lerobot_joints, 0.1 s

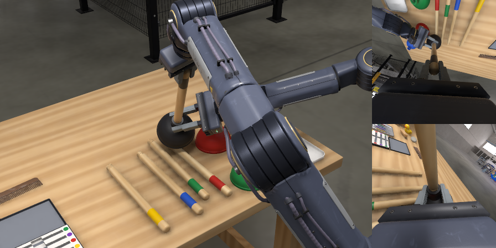R joints 19 62 51 80 57 -6 22, 712 16 126, 71 64 -30, 67 -49 56, 31. L joints 0 27 36 58 -28 74 -167, 588 102 350, 45 -33 -83, 27 94 -23, 22. Torso joints 406. Camera -97 790 869, 59 -59 -56, -72 -69 -3
{"right_j1.pos": 18.7, "right_j2.pos": 62.4, "right_j3.pos": 50.7, "right_j4.pos": 80.0, "right_j5.pos": 57.2, "right_j6.pos": -5.8, "right_j7.pos": 21.6, "right_grip.pos": 29, "left_j1.pos": 0.2, "left_j2.pos": 27.4, "left_j3.pos": 35.9, "left_j4.pos": 58.2, "left_j5.pos": -28.1, "left_j6.pos": 74.3, "left_j7.pos": -166.6, "left_grip.pos": 20, "t1.pos": 406.0}

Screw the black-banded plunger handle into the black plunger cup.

{"right_j1.pos": 18.8, "right_j2.pos": 62.4, "right_j3.pos": 50.7, "right_j4.pos": 80.0, "right_j5.pos": 57.2, "right_j6.pos": -5.6, "right_j7.pos": 21.7, "right_grip.pos": 20, "left_j1.pos": 0.1, "left_j2.pos": 27.5, "left_j3.pos": 35.8, "left_j4.pos": 58.3, "left_j5.pos": -28.2, "left_j6.pos": 74.2, "left_j7.pos": -166.4, "left_grip.pos": 29, "t1.pos": 406.1}
